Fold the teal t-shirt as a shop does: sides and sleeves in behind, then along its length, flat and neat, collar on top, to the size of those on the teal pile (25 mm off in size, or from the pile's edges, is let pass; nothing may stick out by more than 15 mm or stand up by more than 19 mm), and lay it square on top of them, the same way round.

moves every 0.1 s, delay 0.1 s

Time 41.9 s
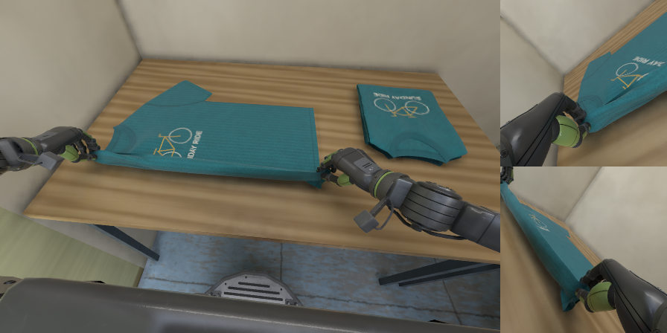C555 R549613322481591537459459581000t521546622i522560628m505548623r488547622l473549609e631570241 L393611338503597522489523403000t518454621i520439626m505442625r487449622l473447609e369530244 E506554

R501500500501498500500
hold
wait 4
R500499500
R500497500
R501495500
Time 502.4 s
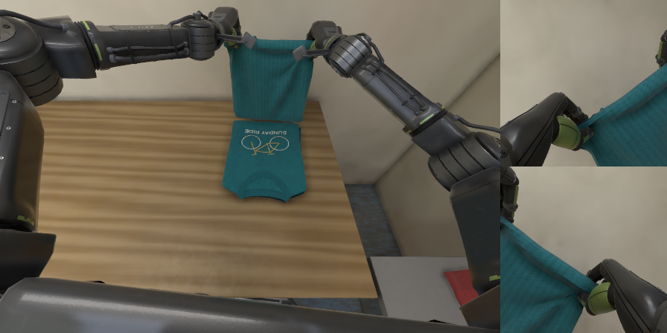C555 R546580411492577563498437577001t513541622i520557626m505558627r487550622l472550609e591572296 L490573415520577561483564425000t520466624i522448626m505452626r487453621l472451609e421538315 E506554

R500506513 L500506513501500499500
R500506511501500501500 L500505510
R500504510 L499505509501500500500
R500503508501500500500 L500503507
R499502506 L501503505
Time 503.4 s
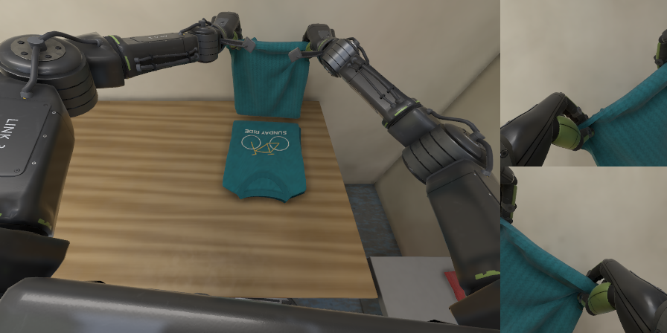C555 R546585421492576564499436576001t513541622i520557626m505558627r487550622l472550609e581571301 L491579425520576562484565426000t520466624i522448626m505452626r487453621l472451609e429545318 E506554

R500498498
hold
hold
hold
R501498497
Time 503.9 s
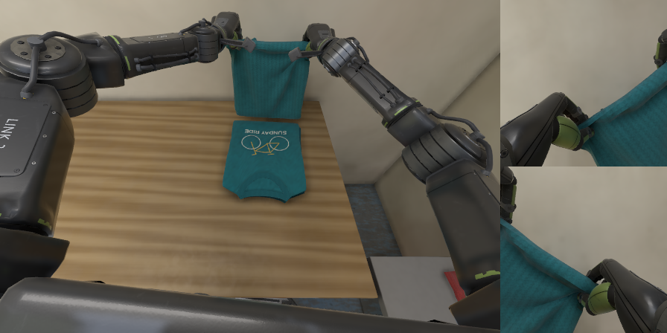C555 R546585421492576564499436576001t513541622i520557626m505558627r487550622l472550609e581571301 L491579425520576562484565426000t520466624i522448626m505452626r487453621l472451609e429545318 E506554

hold
hold
hold
hold
hold
hold
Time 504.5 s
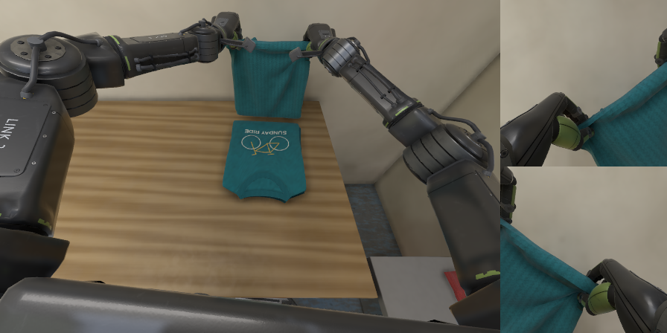C555 R546585421492576564499436576001t513541622i520557626m505558627r487550622l472550609e581571301 L491579425520576562484565426000t520466624i522448626m505452626r487453621l472451609e429545318 E506554

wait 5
R500500499 L499500499
R499502500 L498501500
R498504500 L498503500
R497506500 L498505500
R497508500 L497507500e504506501
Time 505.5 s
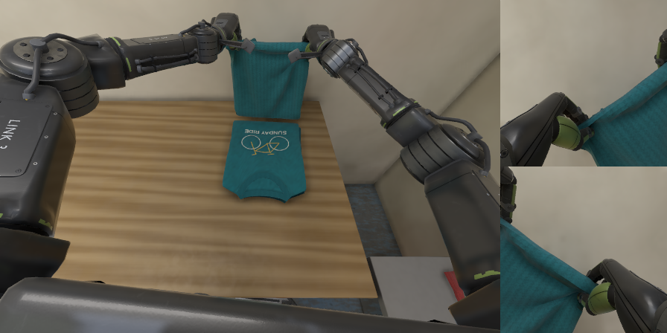C555 R546587421492576564499435576001t513541622i520557626m505558627r487550622l472550609e580572301 L490580425520576562484565426000t520466624i522448626m505452626r487453621l472451609e429546318 E506554

R497509499 L496508500e504505501
R497510498501501500500 L497509498500499500500
R497511497 L497510497
R498512494 L498511494
R498510491 L498510491
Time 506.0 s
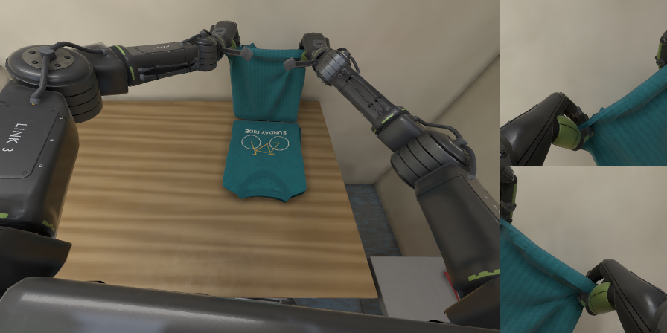C555 R544593421493576565499435576001t513541622i520557626m505558627r487550622l472550609e578577301 L488586426520576562484565425000t520466624i522448626m505452626r487453621l472451609e428550318 E506554

R499506489 L498508489
R499503488 L499504488
R500501486e509503495 L499501486
R500501485 L499501485
R500500484 L499500484
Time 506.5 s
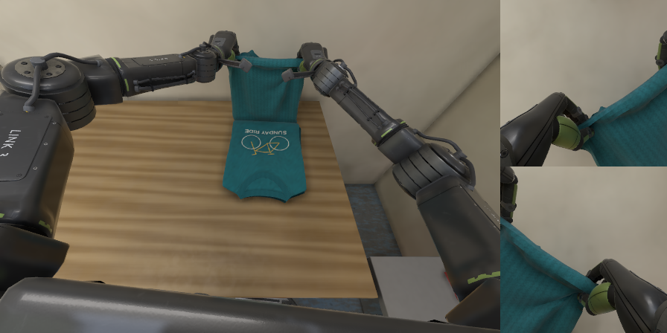C555 R544596416493576565499435576001t513541622i520557626m505558627r487550622l472550609e583581297 L487589420520576562484565426000t520466624i522448626m505452626r487453621l472451609e422552317 E506554

R499500484 L500500484
R500500484 L500500484
R500501484 L499501485
R500501485 L499501485e493499497
R500501486 L499501485e493499497
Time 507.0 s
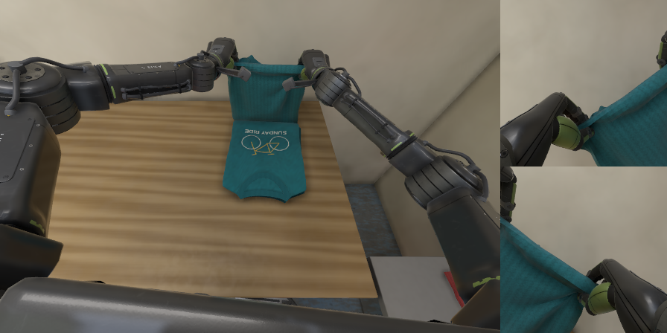C555 R543597408493576565499435576001t513541622i520557626m505558627r487550622l472550609e588585293 L487590412520576562484565426000t520466624i522448626m505452626r487453621l472451609e417552315 E506554

R500502486 L500502486e494501497
R499503486 L500503486e495503498
R500504486 L499503486e495503498
R499502487 L500503486e495503498
R499504487 L500506486e495504498
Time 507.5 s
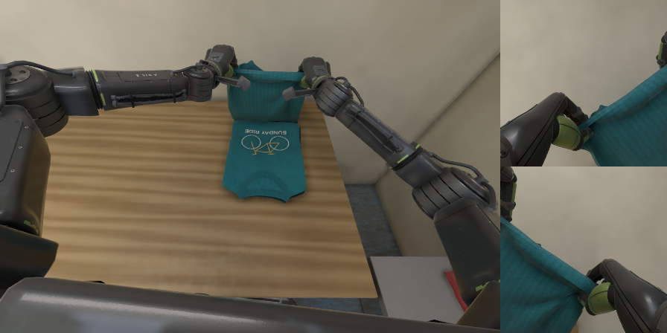C555 R543599402493576565499435576001t513541622i520557626m505558627r487550622l472550609e591588290 L487592406520576562484565426000t520466624i522448626m505452626r487453621l472451609e413552314 E506554

R500504487 L499504487e496504498
R500504487 L499504487e496504498
R500504488 L500504487e496503498
R500503490 L500504489e498502499
R500503492 L500503492
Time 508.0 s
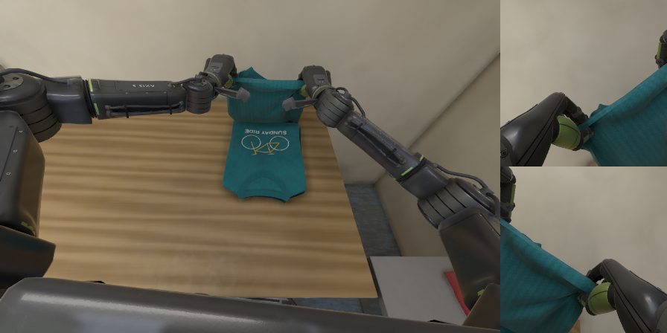C555 R542602395493576565499435576001t513541622i520557626m505558627r487550622l472550609e594591286 L487595399520576562484565426000t520466624i522448626m505452626r487453621l472451609e410554313 E506554

R500502494 L500502494
R500501495 L500502495
hold
hold
hold
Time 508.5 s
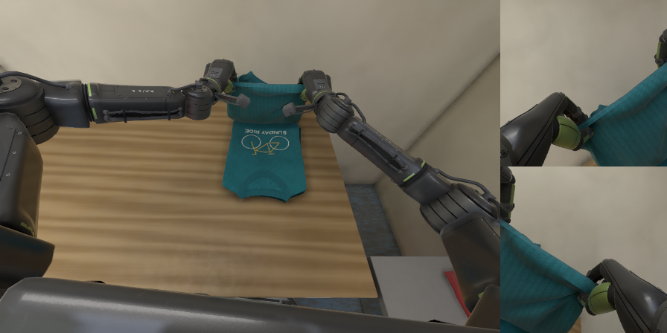C555 R542603393493576565499435576001t513541622i520557626m505558627r487550622l472550609e595592284 L487597397520576562484565425000t520466624i522448626m505452626r487453621l472451609e409554312 E506554

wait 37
R500500497 L500499497
R500501495500500501500 L500501495
R500502493 L499503492
R500502491 L499504490500501499500
R500504488 L500505488
R501505486499500500500 L500506486
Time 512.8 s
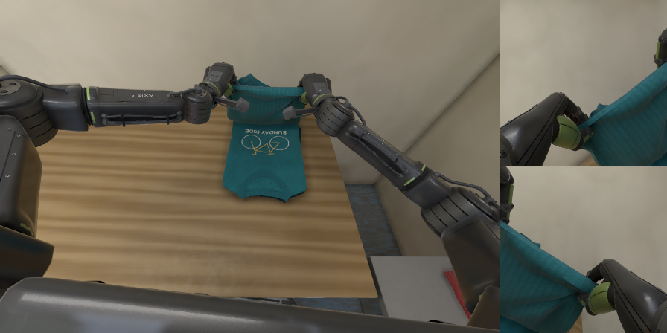C555 R542605390492576565500435576001t513541622i520557626m505558627r487550622l472550609e596594282 L486599393521576562484565425000t520466624i522448626m505452626r487453621l472451609e407556311 E506554

R500507486 L500508485499500500500
R500507486 L500509485
R501508485e506502492 L499509485
R500508485499499500500e506502492 L500509484500501501500
R500508486e504504492 L500509485
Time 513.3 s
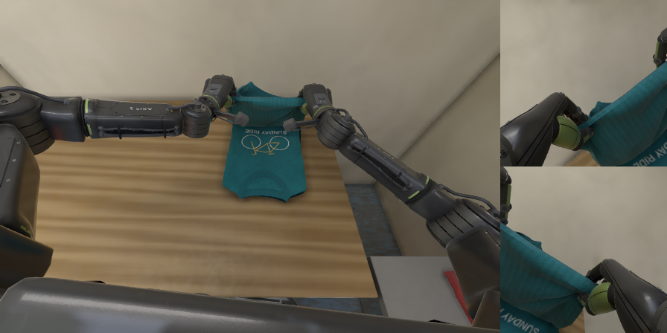C555 R542609383492577564499436577001t513541622i520557626m505558627r487550622l472550609e600597277 L486604386520577561484564425000t520466624i522448626m505452626r487453621l472451609e405560310 E506554

R500509486e503506492 L500510485499500500500
R500509486 L499511486
R500510486499500500500 L500511486e499505499
R500509486 L500510486
R500510486 L500510486499501500500
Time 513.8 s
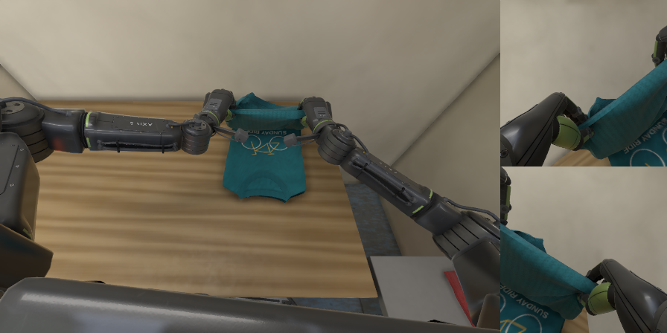C555 R542615376492578563499437578001t513541622i520557626m505558627r487550622l472550609e601600272 L486610378520577560484563424000t520466624i522448626m505452626r487453621l472451609e404563309 E506554

R500510487 L499511486
R500510487 L500512486
R500510487499500500500 L500512487
R500510487m500483491 L500511487499500500500
R500510487499500500500 L500511487e502504500
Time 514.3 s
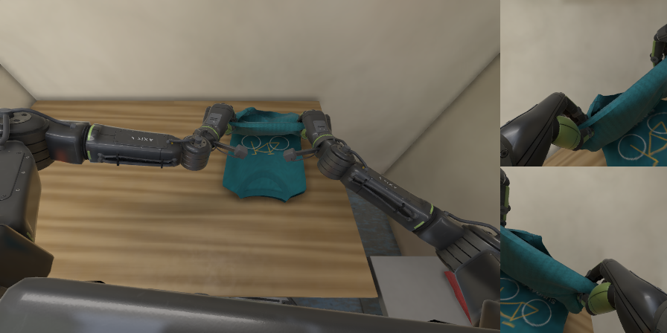C555 R542621369492578562499438578001t513541622i520557626m505558627r487550622l472550609e602603267 L486617372521578559483562424000t520466624i522448626m505452626r487453621l472451609e403567307 E506554

R500510487 L500512487499500501500
R500510488499500500500 L501512487
R500511488 L500512487499500500500
R500510488499500500500e503502494 L500511488499500500500
R500510489 L500511489
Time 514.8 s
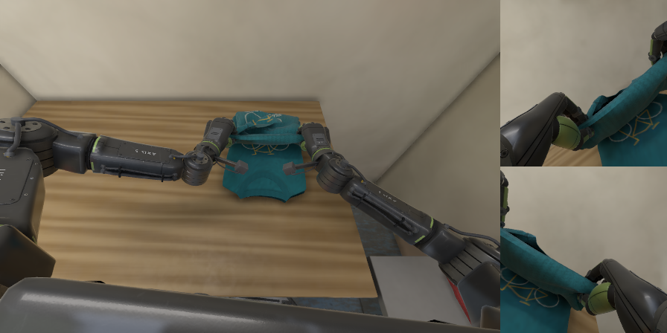C555 R542628363492579561498439579001t513541622i520557626m505558627r487550622l472550609e603606262 L486624365520579558483561423000t520466624i522448626m505452626r487453621l472451609e403571307 E506554

R500508491499500500500 L500510491499500500500
R500507492 L500507492
R500505494499500500500 L500505494
R500502496 L500503496
R500500497 L500501498
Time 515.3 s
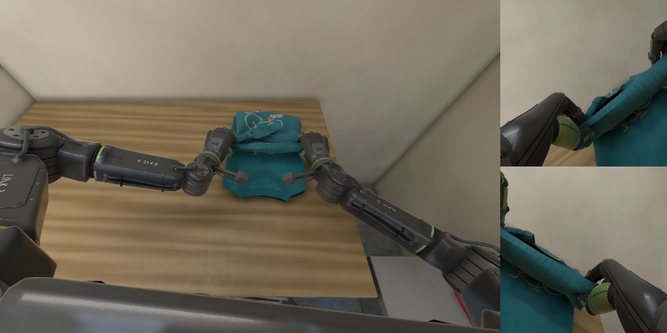C555 R541632359492580559498441580001t513541623i520557626m505558627r487550622l472550609e604607260 L486629361520580557483560422000t520466624i522448626m505452626r487453621l472451609e403574306 E506554

hold
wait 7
R500500498 L499500498
R500501497 L499501496499500501500
R500501495499500500500 L500502495
R500502494498500500500 L500502494499500500500
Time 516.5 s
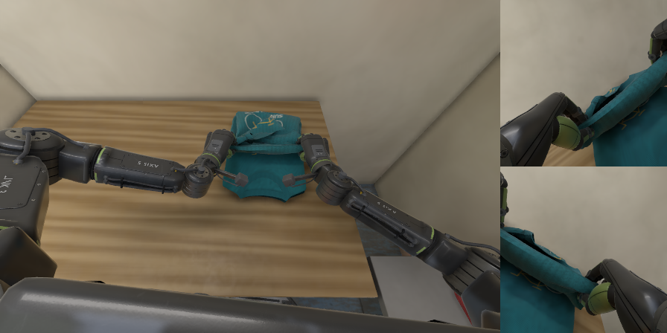C555 R541633358492580559498441580001t513541623i520557626m505558627r487550622l472550609e604607259 L486630361519580556482559421000t520466624i522448626m505452626r487453621l472451609e403574306 E506554

R500504493498500500500 L500504492498500500500e500498501
R500504492498500500500 L500504492498500501500
R500504491498500500500 L500504492498500501500
R500504492498500500500 L500506492497500501500
R500504492497500500500 L499506492497500501500
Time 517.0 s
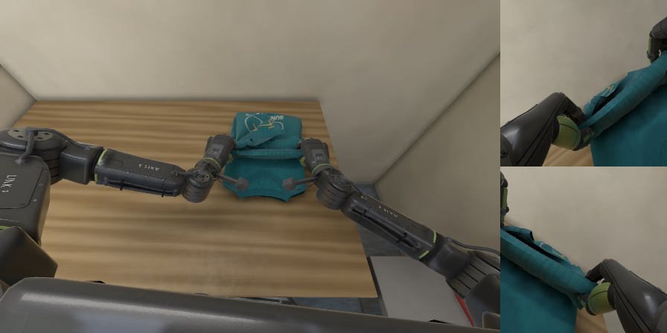C555 R541636354492583556498444583001t513541623i520557626m505558627r487550622l472550609e605607257 L486633357518583553482556419000t520466624i522448626m505452626r487453621l472451609e403575306 E506554

R500504492497500500500 L500505492497501501500
R500504492496499500500 L500505493496501501500
R500504493496499500500 L500505493496500501500
R500503494496500500500 L500504494497500501500
R500502494497500500500 L500504494497500501500
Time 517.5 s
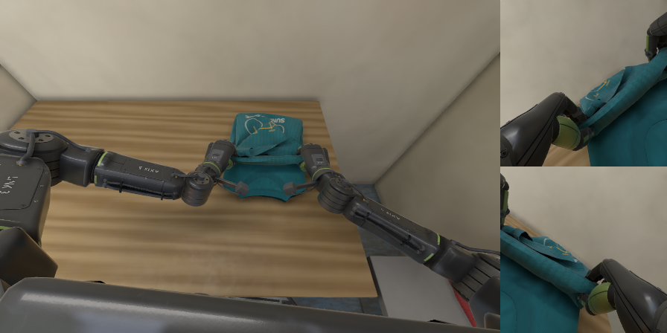C555 R541639351492586550498449586001t513541623i520557626m505558627r487550622l472550609e606607257 L486637353517586548480550416000t520466624i522448626m505452626r487453621l472451609e403575306 E506554

R500501496498500499500 L500503495497500501500
R500501497498500499500 L500502497
hold
hold
R500499499
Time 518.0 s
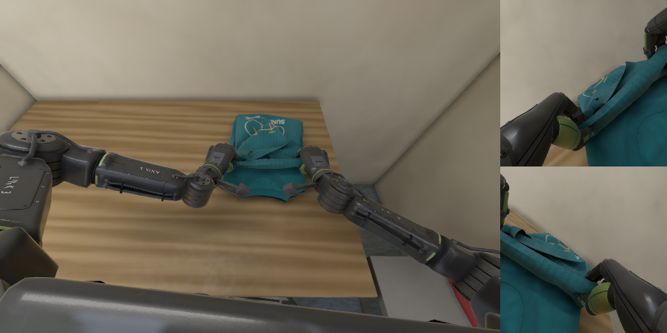C555 R541640349493588547497453588001t513541623i520557626m505558627r487549622l472550609e606606257 L486638352516588545480548414000t520466624i522449626m505452626r487453621l472451609e404576306 E506554

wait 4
Rt507535481i500477489m500485493r500501500l500502501 L500499499499500500500t501460478i496525487m500511493r500498501l500498500
R499500499499500500500t504513495i501495497m499501498r499515503l496513503 L501499499t498481492i499505497m499493499r500489502l496487503
R499500500498500500500t502478503i502521501m499521500r498533502l498532502 L501499499498500500500t495515501i500475502m498472502r497466502l497469502
R500498500497500500500t502460502i501532500m500526499r500533500l500534499 L500499498497500500500t495532500i500463499m498463500r498463500l500465499
R500498499496500500500t501457500i500533498m500529498r502528497l502523497 L499499497497500501500t496538500i498468498m500470499r501475499l503473496
R500498499496500500500t500478498i500517498m500516498r502514497l502511497 L499500497496501501500t499521499i499481497m500483498r503488498l503486496
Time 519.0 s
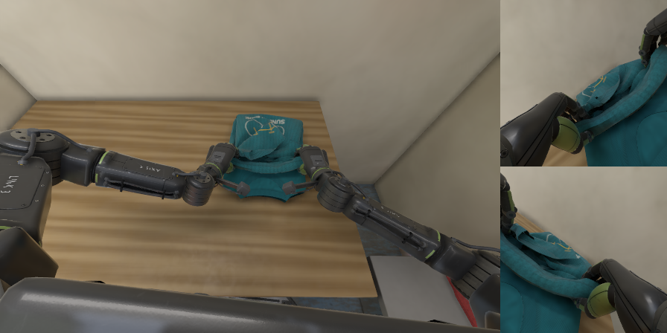C555 R541640350493589544497456590053t515514626i521583627m504581627r486583623l470584611e606605259 L486639352516590542480544413051t516486625i522419627m504420627r485418623l469417611e404575306 E506554

R500498500495499500500t500494499i500504499r501506499l502507497 L499500496495501501500i499493499m500492499r502493499l502493498e501492503
R500498500495499500500t499501500m500501500 L499500496495500501500t501500500i500498500r501495499
R500499498494500499500l501503499e502492509 L500500497494500502500t500499500
R500498498493500499500t500501500 L499499497493500502500
R500498498492500499500 L499498498493500502500
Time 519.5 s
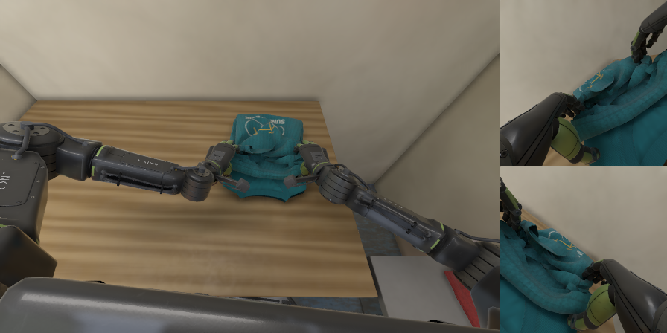C555 R541640349493594535497465594075t515501624i521592625m504592625r488592622l473592608e607602263 L486639350514594532478535409075t515498624i521408625m504409625r488408622l472407608e404571308 E506554

R500499497492499500500 L499498497492501502500
R500498497492499500500 L500498497492501502500
R501497497492500499500 L500498498492500502500
R500497498492500499500 L500498498492500502500
R500498498492499499500 L499497498492500502500
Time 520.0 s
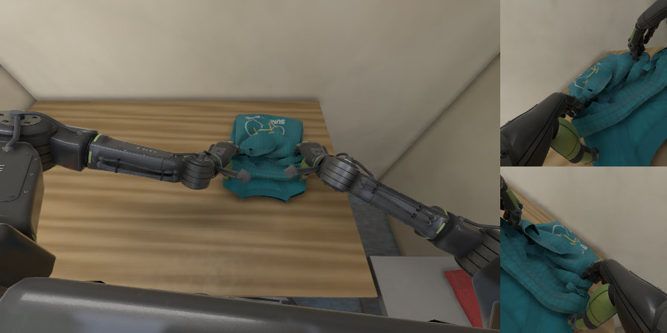C555 R542640348493597522496478598075t515502624i521592625m504592625r488592622l472593608e607599266 L485639348511597519476522405075t515498624i521408625m504408625r488408622l472407608e404567309 E506554

R500497497492499499500 L499497498492501503500
R500497497492500500500 L500497498492501503500e505487505
R500497498492500500500 L500497497492500502500
R500496498492499499500 L499497497492500502500
R500497497491499499500 L499497498492500502500
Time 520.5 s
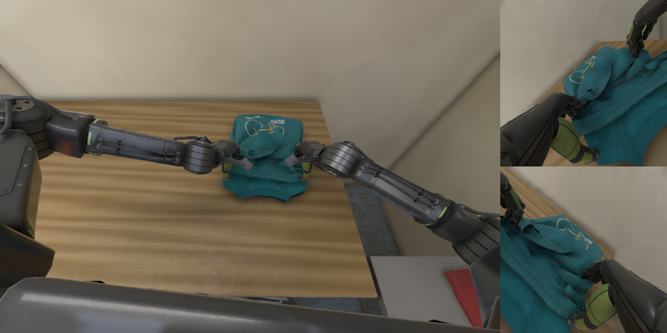C555 R542639346494600506495494600075t515502624i521592625m504592625r488592622l472593608e606596271 L485638347507600504475506403075t515498624i521408625m504408625r488408622l472407608e406561310 E506554

R500497498492500499500 L499497498492501502500
R500496498492500500500 L499497498492501502500
R500496498492499500500 L500496498493500502500e506489504
R500497497493499499500 L500496498493500502500e506489504
R500496497494500499500 L500496498494500502500
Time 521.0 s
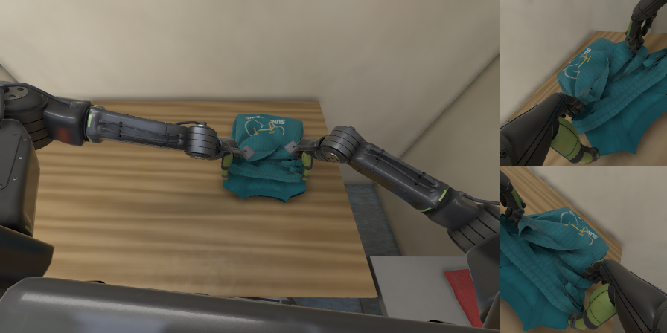C555 R542638345495599490494510599075t515502624i521592625m504592625r488592622l472593608e605593275 L485637345503599489474490404075t515498624i521408625m504408625r488408622l472407608e408556312 E506554

R500496497494500500500 L499497497495500502500
R500496497495499500500 L499496497496501501500
R500497497 L499497497497501501500
R500498497498500499500 L499498497498500500500
hold
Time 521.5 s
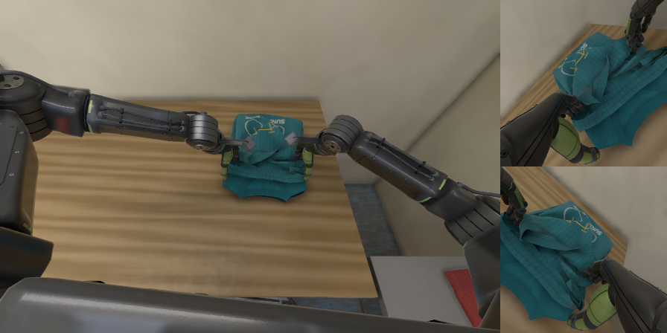C555 R542636343495598481493519598075t515502624i521592625m504592625r488592622l472593608e603591278 L484635344500598480473481406075t515498624i521408625m504408625r488408622l472407608e409552313 E506554

L500499498
hold
hold
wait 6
R499499498500500501500
R498499497e501497500
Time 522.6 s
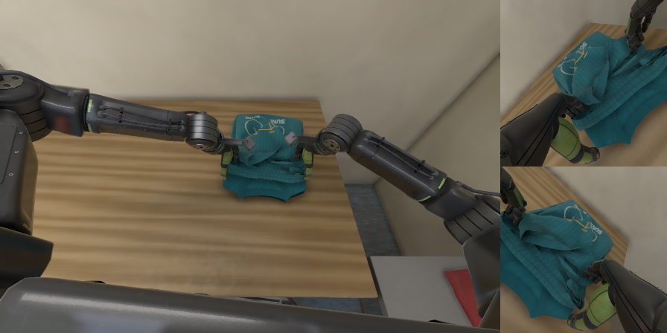C555 R542636343495598480493520598075t515502624i521592625m504592625r488592622l472593608e603592278 L484635344500598479474480406075t515498624i521408625m504408625r488408622l472407608e409552313 E506554

R497499495500499501500 L499499499499501500500
R496499494500498501500 L499500499499501499500
R495500492499498502500 L499500499499501498500
R494499491499498502500 L500500499499501498500
R494499492499497502500 L500500499499501498500
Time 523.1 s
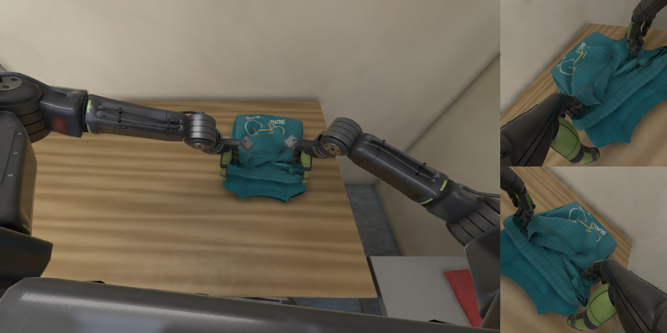C555 R539636340493597478490521597075t515502624i521592625m504592625r488592622l472593608e604592277 L484636344502597478472479406075t515498624i521408625m504408625r488408622l472407608e408553312 E506554

R494499493499497502500 L499501499499501498500
R494500494500498502500 L499502499499501498500
R495501495500498502500 L500503499499501499500
R496504496 L500504499
R496507497 L501506498
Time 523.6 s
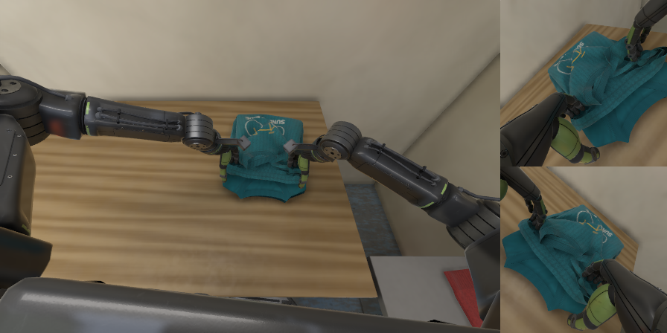C555 R536637337491597477485521597075t515502624i521592625m504592625r488592622l472593608e604593276 L484638344504597476469478407075t515498624i521408625m504408625r488408622l472407608e408554312 E506554

R496510498 L501508497
R497511498 L501509497
R498509497 L500507498
R499505496 L500505497
R499503494 L500504495
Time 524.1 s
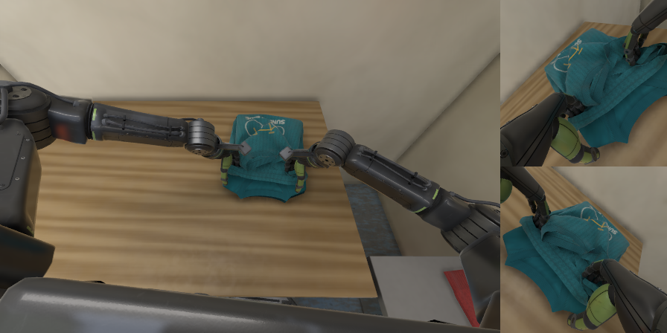C555 R535642336491597478485521597075t515502624i521592625m504592625r488592622l472593608e603595276 L485641343504597477469479407075t515498624i521409625m504409625r488408622l472407608e408557312 E506554

R500502492 L500503493
R500502490m501499500 L499503491i501500500
R500502488m501498500 L499504489
R500502486 L499504487m501500501r499500500
R500501486m500497500 L499504486m501501501
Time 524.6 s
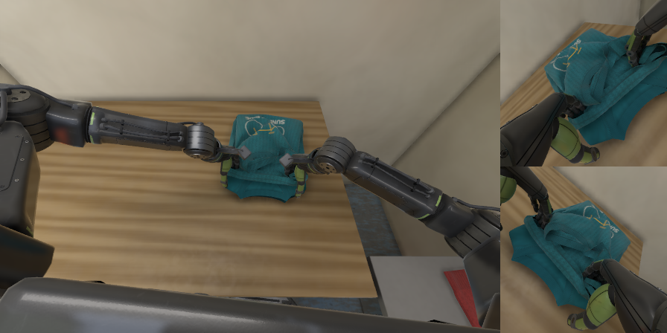C555 R535643332491597478485520597076t515502624i521592625m504593625r488592622l472593608e605596273 L484642340504597478470480407076t515498624i521408625m504407625r487407622l472407608e407558311 E506554

R500501486 L499504486498500500500m501502501r500501500e500500500
R501501487m500496501 L499504487
R501501487 L498504486m501504501r500502500
R500502487 L498504486m501505501
R500502486 L498504485m500506501
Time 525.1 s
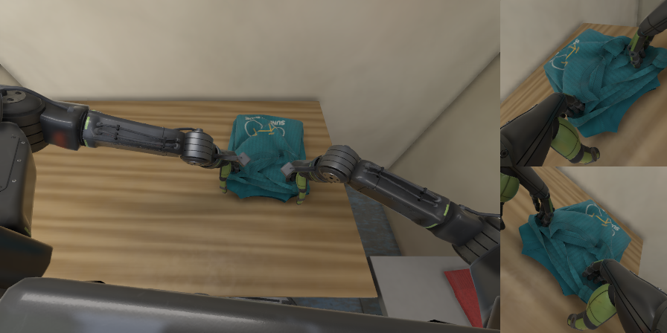C555 R534643326491597479485520597076t515502624i521592625m504593625r488593622l472593608e607597270 L484642336505597478469480407077t515498624i521408625m505405625r487407621l472407608e406557311 E506554

R500502486 L497505485m500507501
R501502487m500495500 L497505485m500507501
R501503486 L497505485m500508501
R501503487 L497505484
R500502487 L497505485m500508501
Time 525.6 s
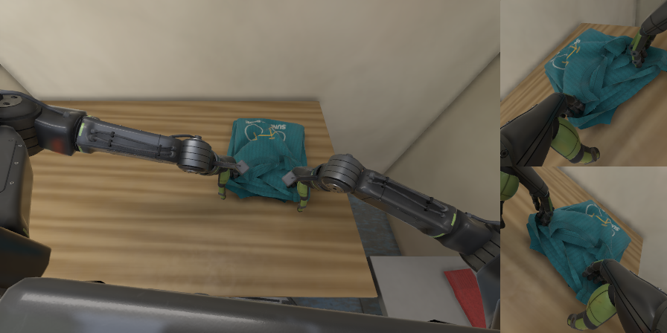C555 R535643320491597479485520597075t515502624i521592625m504593625r488593622l472593608e609597267 L483642331505597478469481407076t515498624i521408625m504406625r487408621l472407608e404559309 E506554

R501502487m499495501 L497505486r501501501
R501502488 L497505486
R501500490 L497503486m499508500
R500499490 L497501488
R500497492m500495500e503496501 L498498490
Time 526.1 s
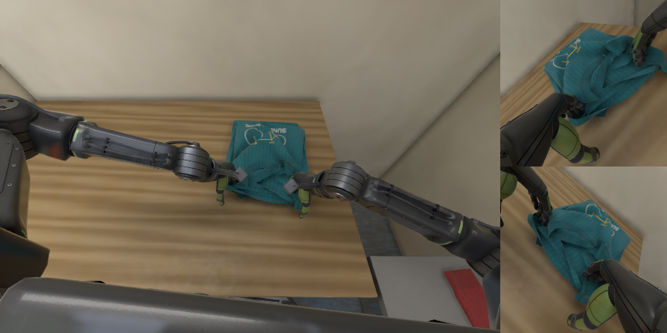C555 R535643316491597478485520597074t515502624i521592625m503590626r488592622l472593608e610597265 L482642326505597478469480407073t515498624i521408625m504412625r488408622l472407608e402559308 E506554

R500495494 L498496492i499500500
R500494497m500501500 L499496495m500500501r499501499
R500495498m500504500 L499496497m500496500
Lm500495500r500499500
Lm500495499r500499500
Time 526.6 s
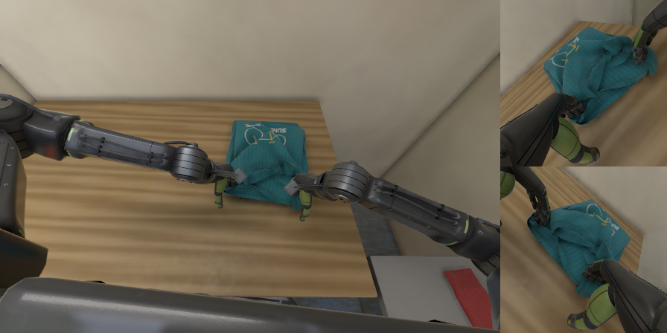C555 R535641314491597477485521597074t515502624i521592625m504591626r488592622l472593608e611595265 L482640324504597476469478407074t515498624i521408625m504411626r487409621l472407608e402558308 E506554

hold
hold
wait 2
L501499500
hold
hold
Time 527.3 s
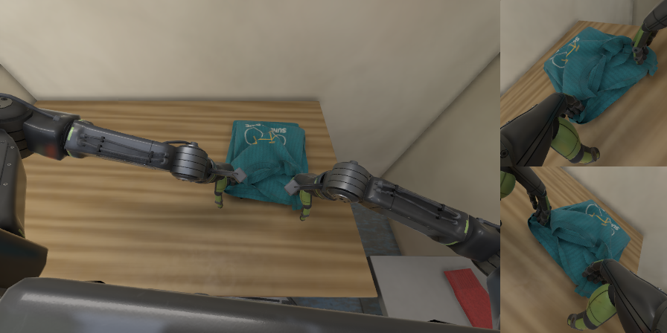C555 R535641314491597477485521597074t515502624i521592625m504591626r488592622l472593608e611595265 L482640324504597476470478407075t515498624i520408625m504408625r487408621l472407608e402558308 E506554

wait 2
R501496499 L499497499
R502493499 L498494498e500494500
R503489499 L498491498
R503486499 L497488498
R505484501 L496485498500500499500
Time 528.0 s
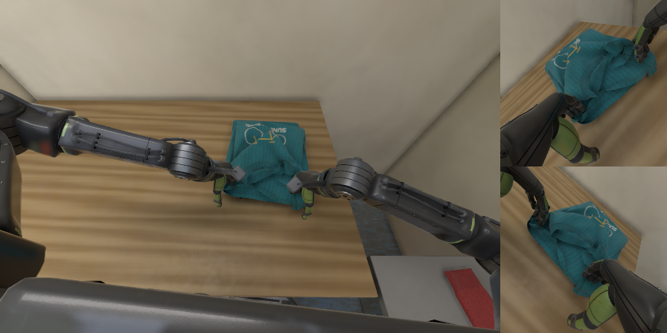C555 R536636314491597477485521597074t515502624i521592625m504591626r488592622l472593608e612594266 L481636324504597476470478407075t515498624i520408625m504408625r487408621l472407608e401555308 E506554

R506483502 L495484499
R507483503501501500500 L495484500501500500500
R507484504502501499500 L496484502503499501500
R508485506503501499500 L496485504503499501500
R508485509503501499500 L496486507503499501500
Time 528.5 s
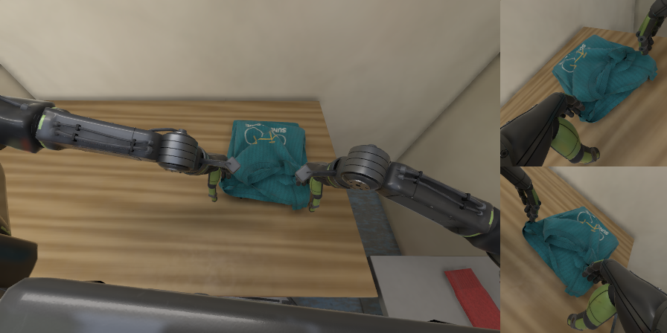C555 R540628317492598480486519597074t515502624i521592625m504591626r488592622l472593608e614589266 L479628325505598479470481406075t515498624i520408625m504408625r487408621l472407608e397551305 E506554

R508486512503501499500 L496487509503499501500
R508486515503501499500 L496487512503499501500e499490499
R508488517503501498500 L497488515503499500500e499491499
R508489519503501498500 L497489516503499500500e502492500
R508491520503501499500 L497490517503499501500e500495500
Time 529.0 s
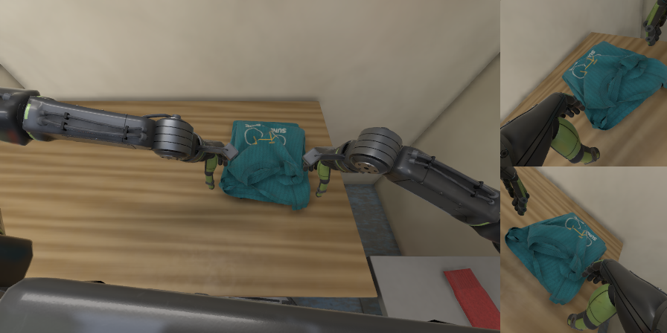C555 R544622326494599485489514598074t515502624i521592625m504591626r488592622l472593608e614586269 L477623332504599484472486405075t515498624i520408625m504408625r487408621l472407608e396547304 E506554

R508491520503501499500 L498491518503499501500e501496501
R507494518502501499500 L498493517503499501500
R506495516502501499500 L499495515503499501500
R504496511 L500496511
R503498507502500500500 L500497507
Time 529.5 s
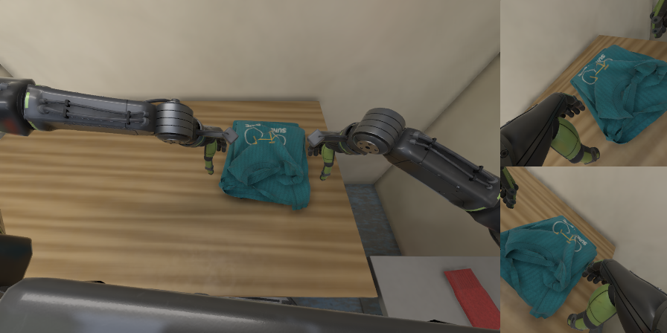C555 R548619335495599489490511599074t515502624i521592625m504591626r488592622l472593608e613584271 L476619341503599489474490404075t515498624i520408625m504408625r487408621l472407608e397545305 E506554

R501499503 L499498503
hold
R500499499
hold
Rt500502500i500498500r500496500l500497501 Lt500498500i500501500r500503500l500503501
R500499502t500511501i500493501m501497500 L501499502501500500500t500488500i500506500m500503500
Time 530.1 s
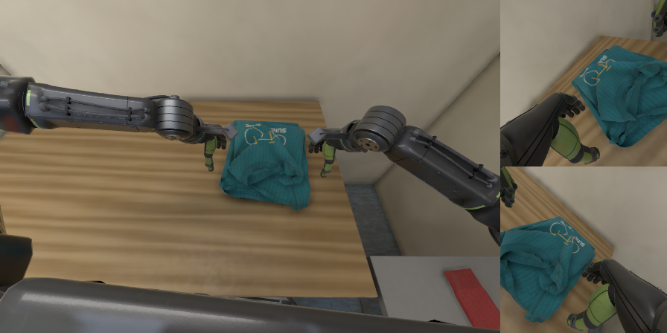C555 R549619336495599490490509599074t515502624i521591625m504591626r488591622l473592608e614584271 L476619342503599489474490404075t515498624i520409625m504408625r487409621l472407608e397545305 E506554

R499499506t500503500i500497500 L503499505t500497500i501504500m500504500r500503500
R498499511t500513499i500493500m500496499 L504499509t501486500i500508500m501505500
R498499514t500497500i500501500m500499500 L505500513t500503500i500499500m500501500
R498499519501500500500t500496500 L506500518501500500500i500498500
R498500523 L507500522e514498509
